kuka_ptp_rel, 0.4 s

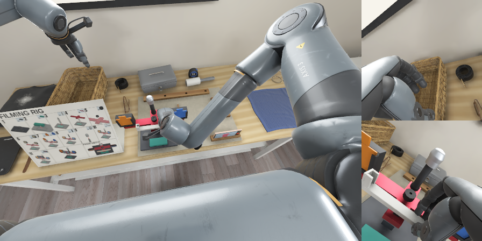R joints 94 40 -124 131 17 -72 140, 434 15 172, 13 11 -99, 99 4 13, 12, tips 17 29 123, 24 58 124, 6 57 124, -14 43 56. L joints 89 70 -83 76 -108 68 -120, 689 299 359, 0 0 -100, -87 -50 0, 40, tips 17 -18 123, 26 -75 124, 6 -75 125, -13 -40 67. Torso joints 721. Base. Head -10 58. Camera 118 -13 701, 52 -9 -85, -17 -98 0

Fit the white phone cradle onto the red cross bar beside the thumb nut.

R: PTP_REL {A1 4.06, A2 -3.14, A3 3.55, A4 0.19, A5 13.18, A6 -3.44, A7 -6.41}
R: GRIP(0.0)
L: PTP_REL {A1 0.13, A2 -0.17, A3 0.00, A4 0.07, A5 -0.13, A6 0.20, A7 0.20}
L: GRIP(40.1)
SET_base({forward 0.0, left 0.0, turn_left 0.06})
